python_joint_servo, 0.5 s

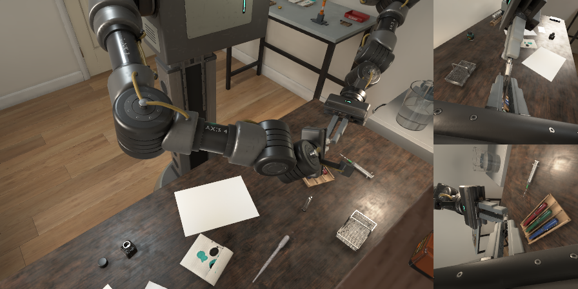R joints 75 17 -93 78 -34 33 -59, 519 73 176, -28 85 -45, 46 -30 -84, 9. L joints 73 54 -110 116 0 -3 -121, 499 130 157, 36 -82 -43, -93 -36 -10, 11. Torso joints 734. Base. Camera 823 -438 707, -60 37 -71, 52 85 0
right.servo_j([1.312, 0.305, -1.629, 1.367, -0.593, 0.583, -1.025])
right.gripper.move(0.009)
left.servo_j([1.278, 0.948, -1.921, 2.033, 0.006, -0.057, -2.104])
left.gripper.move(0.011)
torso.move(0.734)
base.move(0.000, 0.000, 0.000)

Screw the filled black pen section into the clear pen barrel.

right.servo_j([1.425, 0.295, -1.897, 1.391, -0.270, 0.647, -1.974])
right.gripper.move(0.000)
left.servo_j([1.275, 0.947, -1.920, 2.032, 0.006, -0.058, -2.105])
left.gripper.move(0.000)
